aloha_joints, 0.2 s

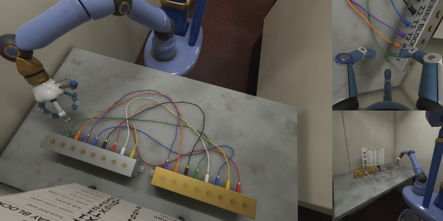R joints 22 36 -16 64 38 74 -39, 630 -213 120, 40 28 -87, 92 -12 38, 58, tips 0 -37 138, 32 19 139, -32 19 139. Torso joints 397. Base. Camera 701 199 676, -34 -9 -94, -30 96 2
[0.391, 0.624, -0.272, 1.110, 0.663, 1.290, -0.685, 0.41, 0.000, -0.037, 0.138, 0.032, 0.019, 0.139, -0.032, 0.019, 0.139, 0.397, 0.000, 0.000, 0.000]

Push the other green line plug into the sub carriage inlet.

[0.406, 0.523, -0.281, 1.172, 0.641, 1.343, -0.692, 0.41, 0.000, -0.037, 0.138, 0.033, 0.019, 0.139, -0.032, 0.019, 0.139, 0.397, 0.000, 0.000, 0.000]
